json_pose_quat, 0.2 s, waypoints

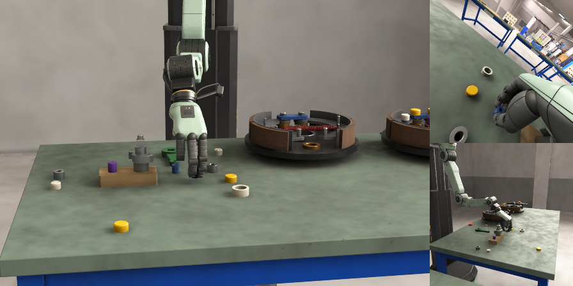R 690 48 853, 0 0 -100, 98 20 0, 12, tips 20 40 148, 31 71 150, 8 71 150, -13 49 73. Base. Camera 2291 193 1349, -96 -6 -26, -6 100 0
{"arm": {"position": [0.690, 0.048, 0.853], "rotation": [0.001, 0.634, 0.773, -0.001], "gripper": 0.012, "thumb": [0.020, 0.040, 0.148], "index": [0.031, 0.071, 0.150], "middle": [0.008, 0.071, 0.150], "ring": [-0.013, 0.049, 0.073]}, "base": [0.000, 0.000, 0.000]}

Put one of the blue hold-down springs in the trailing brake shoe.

{"arm": {"position": [0.669, 0.074, 0.923], "rotation": [0.001, 0.634, 0.773, 0.000], "gripper": 0.000, "thumb": [0.021, 0.052, 0.145], "index": [0.030, 0.065, 0.148], "middle": [0.008, 0.066, 0.148], "ring": [-0.013, 0.051, 0.068]}}
